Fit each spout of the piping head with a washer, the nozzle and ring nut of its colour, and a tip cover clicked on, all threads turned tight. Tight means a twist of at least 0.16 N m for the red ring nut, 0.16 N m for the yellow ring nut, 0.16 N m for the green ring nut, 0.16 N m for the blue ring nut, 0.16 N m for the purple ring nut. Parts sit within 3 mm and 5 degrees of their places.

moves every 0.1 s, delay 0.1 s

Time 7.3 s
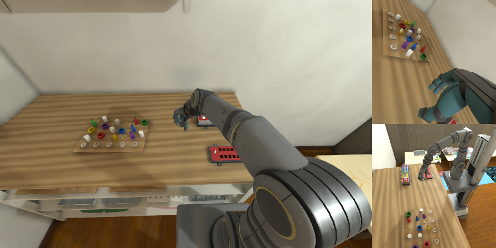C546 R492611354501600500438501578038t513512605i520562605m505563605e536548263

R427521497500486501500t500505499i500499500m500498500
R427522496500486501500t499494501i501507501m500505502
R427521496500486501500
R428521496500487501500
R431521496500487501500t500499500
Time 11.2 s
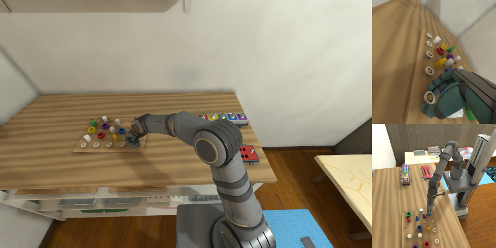C546 R437641351500600499414500551025t513520604i520559605m505558605e518563296

R501499500t500503500i500496500m500495500
Rt500503500i500496500m500495500
Rt500499500i500496500m500501500
Rt500503499i499499500m500498499
Rt501511497i499497499m500495498
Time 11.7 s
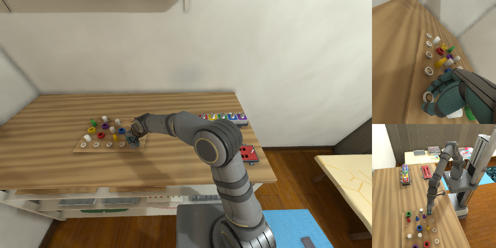C546 R437640351500600499414500551019t513522605i521554605m505554606e518563296

Rt502519495i498494498m500491497
Rt501514496i499494498m500494497
Ri499493498m500494498
Ri499491498
Rt502511497i499490497
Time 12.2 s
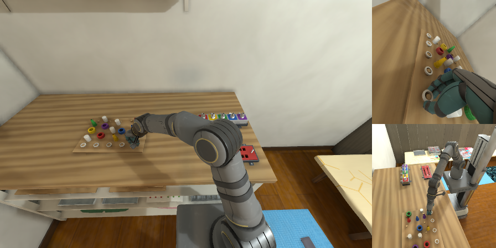C546 R437640351500600499414500551015t512526604i520556605m505551604e518563296

hold
hold
R503499500
R506499501
R512499501500501500500
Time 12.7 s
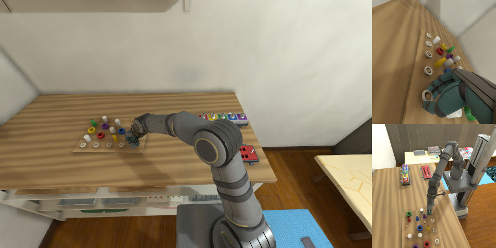C546 R437640351500600499414500551014t512525604i521555605m505550604e518563296

R518499502
R526500502500502500500
R534500502500502500500t503508497i498491497m500498498
R542499502500503500500t501505499i499497500m500497499
R549499501500503500500t500505499m500497499
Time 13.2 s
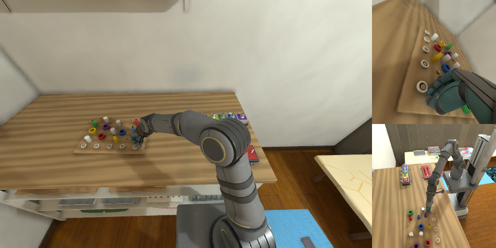C546 R444640352500600500415500552000t514536601i519546603m505547603e522560294

R546499501500503500500t499492504i501504503m500502503
R533500500t499495504i501500502m500500503
Rt499496503
Rt499502501i500495500m500497501
Rt500505500i500494500m500496500
